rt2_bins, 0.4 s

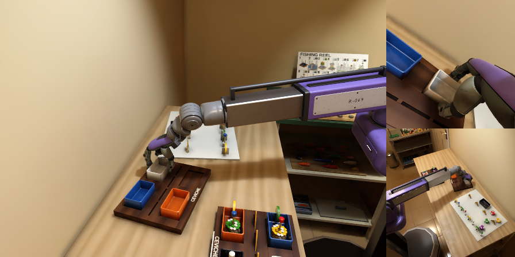R 811 219 45, -1 0 -100, 99 -11 -1, 58, tips 14 11 122, 24 84 123, 6 84 123, -8 29 65, -17 31 57. Base. Camera 522 957 599, 20 -87 -46, -97 -23 1

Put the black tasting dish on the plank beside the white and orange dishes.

0 128 128 128 128 128 128 80 128 127 128 128 129 128 128 129 128 128 129 133 127 129 135 128 128 128
